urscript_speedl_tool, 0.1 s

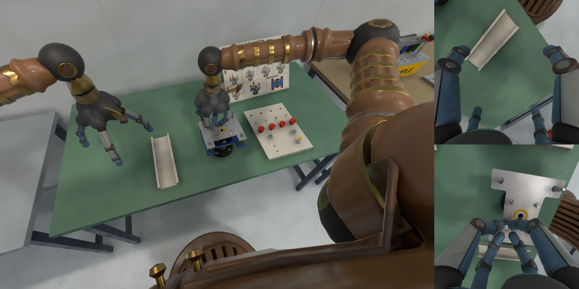R -18 603 515, 0 100 0, -33 0 -94, 19, tips 0 -19 179, 19 -1 179, 0 19 179, -19 0 178. L -354 529 390, 0 100 0, 30 0 -95, 195, tips 0 110 179, 110 0 179, 0 -110 179, -109 0 179. Camera 774, 0 83 55, 100 0 0

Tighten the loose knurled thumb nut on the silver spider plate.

speedl(in_tool([-0.001, 0.000, 0.000, -0.02, -0.03, 1.77]), a=5) # right
rq_move(231) # right
set_thumb([0.000, 0.000, 0.000]) # right
set_index([-0.002, 0.007, 0.010]) # right
set_middle([0.000, 0.000, 0.000]) # right
set_ring([0.006, 0.000, 0.010]) # right
speedl(in_tool([-0.001, 0.000, 0.000, 0.00, 0.00, 0.00]), a=5) # left
rq_move(0) # left
set_thumb([0.000, 0.000, 0.000]) # left
set_index([0.000, 0.000, 0.000]) # left
set_middle([0.000, 0.000, 0.000]) # left
set_ring([0.000, 0.000, 0.000]) # left
